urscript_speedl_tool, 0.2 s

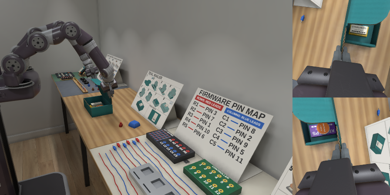R -228 444 1285, -3 84 54, 86 -25 44, 6. L -375 442 1550, 43 84 -33, -84 23 -49, 6. Base. Camera 1396, 0 34 94, 100 -1 0

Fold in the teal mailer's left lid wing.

speedl(in_tool([0.001, -0.019, 0.006, -0.17, 0.03, 0.32]), a=5) # right
rq_move(255) # right
speedl(in_tool([0.001, 0.025, 0.000, 0.26, 0.03, -0.42]), a=5) # left
rq_move(255) # left
set_base([0.000, 0.000, 0.00])
